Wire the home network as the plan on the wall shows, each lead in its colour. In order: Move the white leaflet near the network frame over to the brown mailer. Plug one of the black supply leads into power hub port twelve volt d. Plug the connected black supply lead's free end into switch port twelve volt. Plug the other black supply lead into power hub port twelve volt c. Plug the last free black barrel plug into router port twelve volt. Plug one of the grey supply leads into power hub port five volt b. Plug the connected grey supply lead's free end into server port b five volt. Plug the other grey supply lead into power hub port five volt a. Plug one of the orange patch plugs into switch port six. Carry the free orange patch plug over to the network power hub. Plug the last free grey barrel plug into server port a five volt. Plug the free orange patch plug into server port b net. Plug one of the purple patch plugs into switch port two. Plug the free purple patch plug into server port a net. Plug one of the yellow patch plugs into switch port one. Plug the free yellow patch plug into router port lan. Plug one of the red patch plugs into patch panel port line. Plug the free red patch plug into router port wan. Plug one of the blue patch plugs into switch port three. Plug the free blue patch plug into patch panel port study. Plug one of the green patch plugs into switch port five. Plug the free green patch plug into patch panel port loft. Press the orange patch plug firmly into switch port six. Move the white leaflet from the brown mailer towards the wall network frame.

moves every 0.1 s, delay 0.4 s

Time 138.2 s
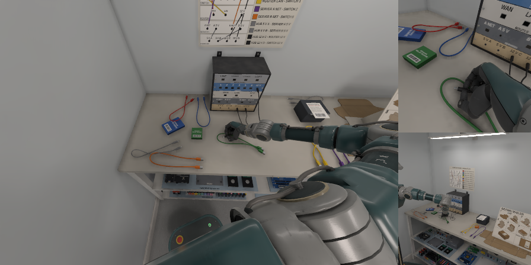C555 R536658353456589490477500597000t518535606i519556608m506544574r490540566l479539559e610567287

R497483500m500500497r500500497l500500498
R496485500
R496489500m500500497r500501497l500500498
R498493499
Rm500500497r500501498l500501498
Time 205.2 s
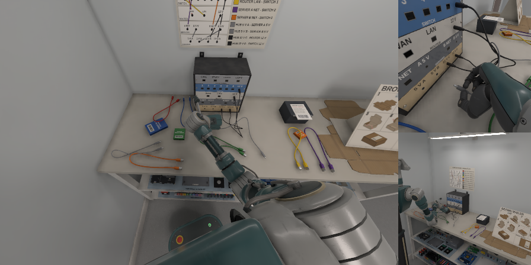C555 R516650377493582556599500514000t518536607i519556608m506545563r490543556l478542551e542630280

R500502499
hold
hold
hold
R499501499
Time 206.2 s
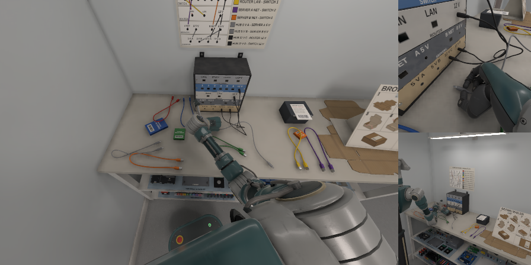C555 R516657379492582557599500514000t518536606i519556608m506545563r490543556l478542551e541630281

Rt500497501m500500502l500499506
Rm500500502r500500504
Rm500500502r499500504l500500503
Rm500500503r499500505
Ri500499500l500500502
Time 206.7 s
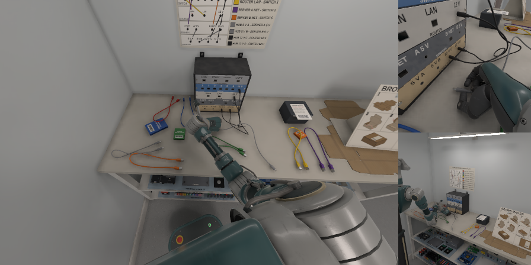C555 R516657379492582556599500514007t517532607i518562608m506544571r490541563l479539557e541630280

Rr500500503l500500501
hold
Rl500500499
Rr500500501
R499501499t499495500i499505500r501500500
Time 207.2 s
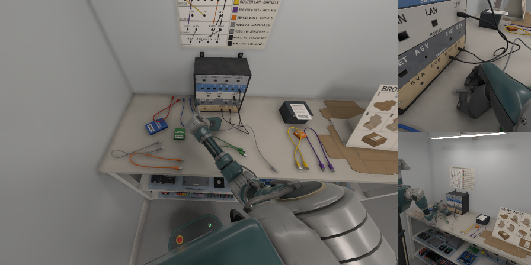C555 R516657379492582556599500514008t518531607i518563608m507544574r490540568l479539561e541630281

R497500499t499490500i499511500l500500499
R496500499
R496500498r500500499
hold
Rr499500498
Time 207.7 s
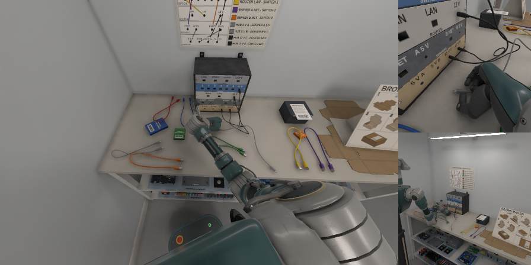C555 R516657379493582556599500514012t517528607i517565608m507544574r490540568l479539561e541630281

hold
hold
hold
Rt500499499
Rt500502500i500498500
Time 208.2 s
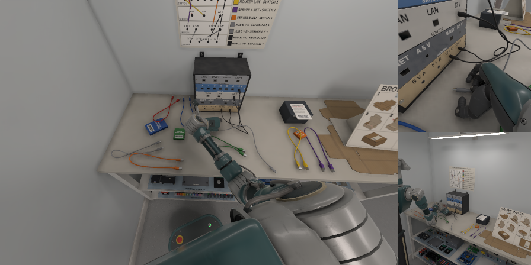C555 R515657379492582556599500514023t517521607i517573608m507544574r490540567l479539560e540630281

R499500501500495500500t500505500i500495500
R499500502500489500500i500495500
R500501503500488500500i500495500
R500503502500491500500i501495500
R500504501500495500500t500501500
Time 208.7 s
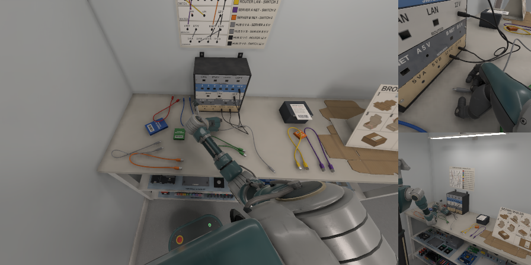C555 R515657379492582556599500514021t517522607i517572608m507544574r490540566l478539560e540630280

Rt500502500
Rt500503500
Rt499500500i500498499
Rt499502499i500496498m500500498r500501499l501500499
Rt500504499i501494498m500500497r500500497l501500497
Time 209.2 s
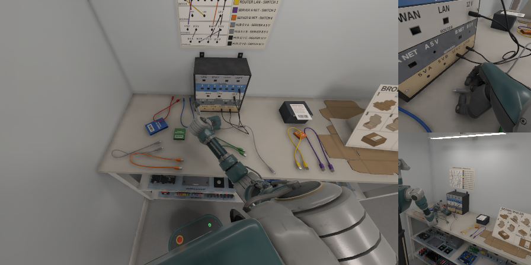C555 R514658381484583554596500529013t518526606i518565608m507544574r490540566l478539560e545630280

Rt500504499m500500497
R499501499t500501500i499503501m500500502r500500502l500500501
R499500499t500501501i500499502
R499500499t500503501i500497501
Rt500504501
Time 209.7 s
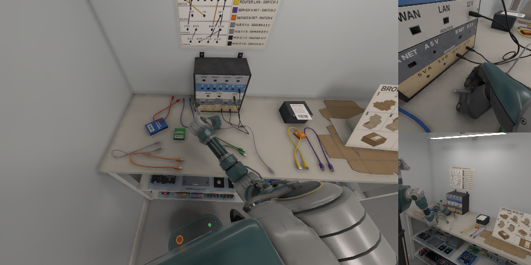C555 R515658381484583554596500529007t518530605i519559606m507544572r490540564l479539558e545630280

Rt500504500i500495500
Rt500504500i501496500
Rt500499500i500499500
Rt500502498i500497498m500500499r500501500
Rt500505497i501495497m500500497r500500497l501500497
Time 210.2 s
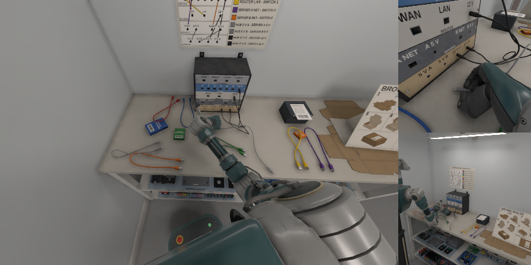C555 R515657380484583554596500529002t518534607i518557608m507544574r490540566l479539559e546630280

R500500499
R500496499m500500497r500500497
R500492499m500500497r500500497l501500497
R501487501501501499500t500504498i500496498m500500497e502497506
R502486503501502498500t500502499i500497499m500500497r500501497
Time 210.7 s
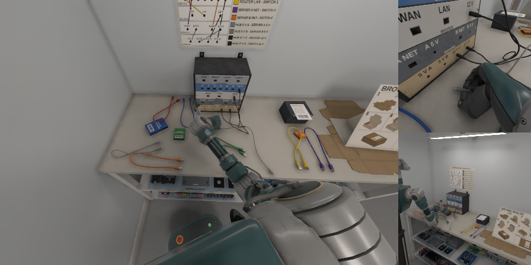C555 R515658380484583554596500529000t518535606i519555607m507544572r490540564l479539558e546630279

R503490504501505495500m500500497r500501499l500501499
R502496503500507493500m500500499r500502499
R501498503500507493500t500503499r500501500l500501500
R501498502500505495500
R501498500501503497500
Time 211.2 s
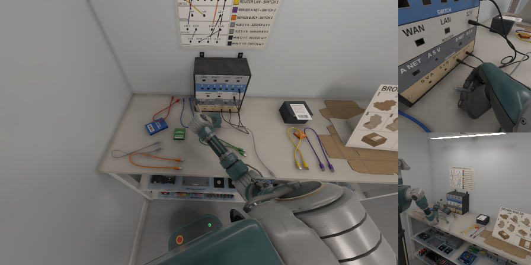C555 R515653381486583555596498527000t518535606i519555608m507544568r490540560l479539554e546629281

R500499499
hold
hold
R501499501500503497500t501504498i501496498m500500501r500500501l500500501
R502498502500507495500t501505498i501495498m500500499r500501499l500500499
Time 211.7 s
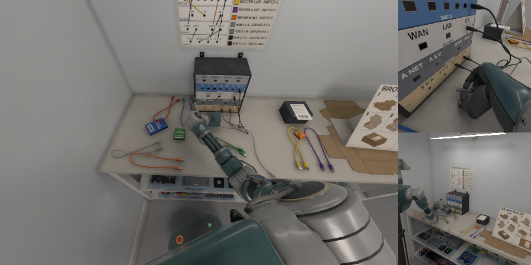C555 R517652383499583556598489519000t517535606i519555608m507544567r490541560l479540554e541628285

R502497503500509494500i501495497m500501498r500501498l500501498
R502498503500510493500t500506497m500500497
R503498503500510493500i501495497m500500497r499501498l500501498
R503498503500511493500m500501498r499501498
R502497502499512493500
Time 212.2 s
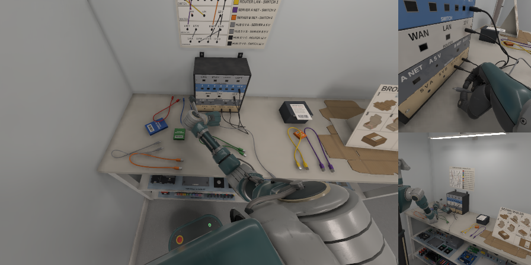C555 R518652384506583555598485513000t518535606i519555608m507544567r490542559l478541554e539627286

R502497503499512493500
R502498503499512493500
R503498503499512494500
R502498502500508496500
R501498500
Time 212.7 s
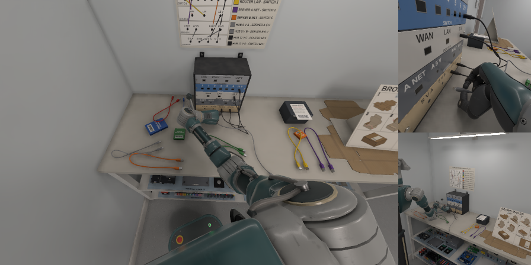C555 R520651385527581552596473494000t518535606i519555608m507545563r490543556l478542551e531624293

hold
hold
hold
hold
hold
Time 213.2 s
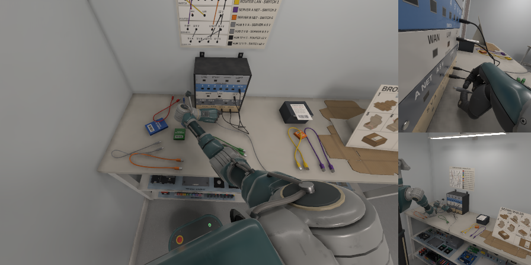C555 R522651387539579547592466481000t518535606i519555608m507545563r490543556l478542551e524619299

hold
R498498503497499500500
R497498507495497500500
R495497510494497500500
R496498509495497500500
R497498507496498500500
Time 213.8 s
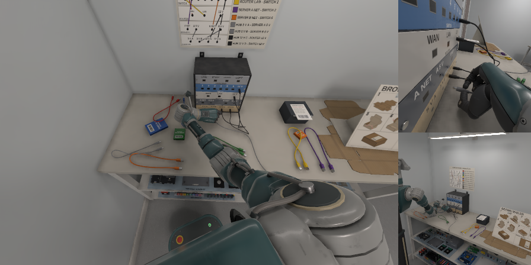C555 R522651387539579547592466481000t518535606i519555608m507545563r490543556l478542551e524619299

R499499505
R499499504500501501500
R499499504501502500500
hold
R500499501501501500500i501494497
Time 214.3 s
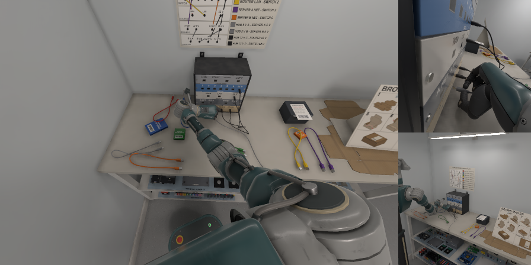C555 R521650391537583541593464489000t518535606i519555608m507545563r490543556l478542551e522615303

R500499499t501507497i501493496
Rt502506498i501494497m500500499
R500499499t502507497i501493496
Rt501506497i501494496
Rt501505498i501494497
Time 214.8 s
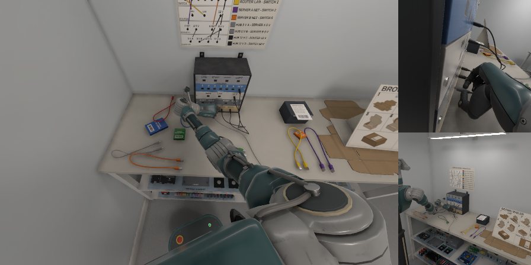C555 R520650393538583541593465487000t517535606i519555608m507545563r490543556l478542551e520613305

hold
hold
hold
hold
R500499500503498506500
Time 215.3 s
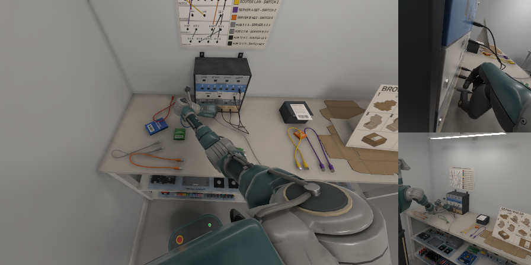C555 R520650393538583541593465486000t517535606i519555608m507545562r490543556l478542551e520613305

R501499502505497513500t502509496i502492495m500500501
R502498503507499517500t503513493i503488492
R500498504507502515500t503516490i503485489
R499499504506503503500t504519489i504483487
R498498504504504491500t504521487i504481485
R498497504500504488500t504523485i505478483
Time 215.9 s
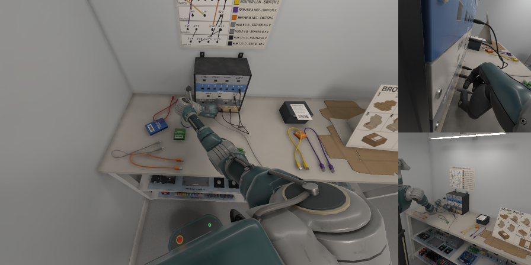C555 R520650394530585544595473487000t517535607i519555609m507545562r490543556l478542551e522615303

R499496505496504490500t505525483i506476481
R499497505494503492500i506476480
R499497505494503492500
R499497505496502488500i506475479
R499497505498501485500
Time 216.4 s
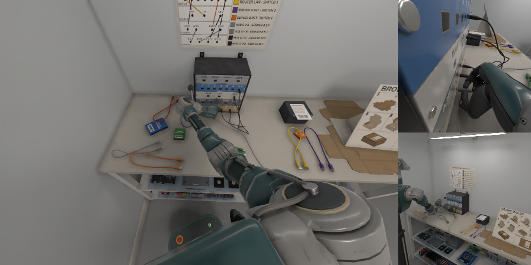C555 R520650395531582548595476481000t516536606i519555609m507545563r490543556l478542551e521614304

R499497504500500484500
R499497503500500488500
Re475462515
R499496502501499501500e500496503
R501495501501499506500e522529492
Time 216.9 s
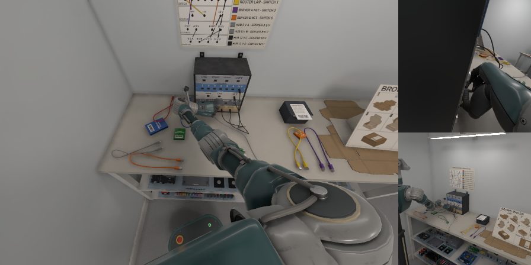C555 R521650396548578539588457479000t515537606i519555610m507545563r490543556l478542551e512604311

R501495501501499508500e525530489
R502495501501500508500e515516494
R501495501501500505500e507505499
Re502500501
hold
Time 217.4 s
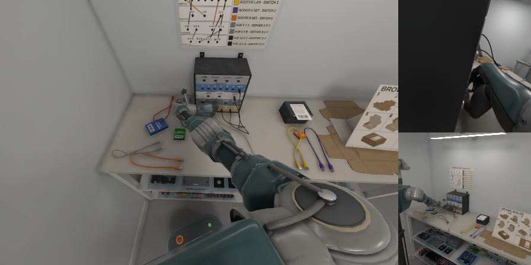C555 R521651397553575540584450480000t515538606i519556610m507545563r490543556l478542551e509599314

hold
R501496500499496505500
R502496499497491510500
R503497498497490510500
R502498497497493507500t505519487i505480484
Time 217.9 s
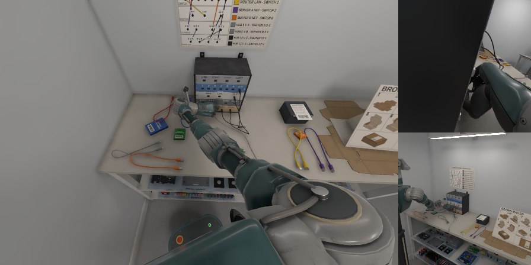C555 R521651396547579540588457480000t515538606i519556610m507545563r490543556l478542551e513604311

Rt501507496i501493496
Rt499500499i500501500
Rt499499499i500502500
Rt500498499i500503500
R500499498t500498500i500503500
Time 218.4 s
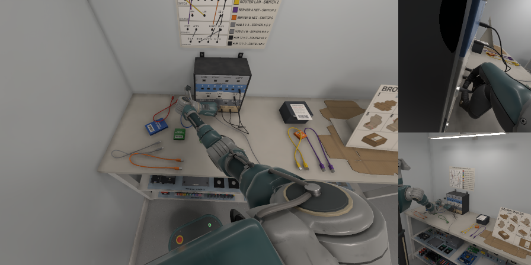C555 R521651396533585541594467492000t515537607i519555610m507545563r490543556l478542551e521613305

Rt500495500i499507499m500499502r500499501l500499501
Rt501494501i499507499m500499505r500498504l500500503
Rt502497500i499504499m500498507l501498505
Ri500501499m499499507r501498504l500499503
R499498498m499500505r500499505l501498503
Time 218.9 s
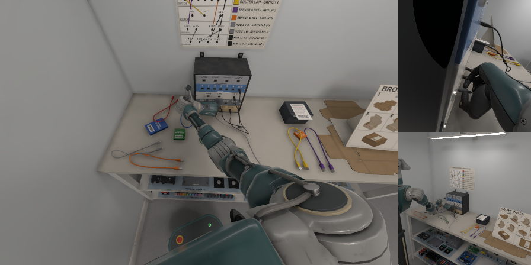C555 R521650395532586540594468493002t515535606i518558610m507545563r490543556l478542551e522613305

R498495495t501500500m500501503l501499503
R496491491r500501503
R496489488m500500501r500500502l500500502
R495489487m500500501r500500501
R496491485
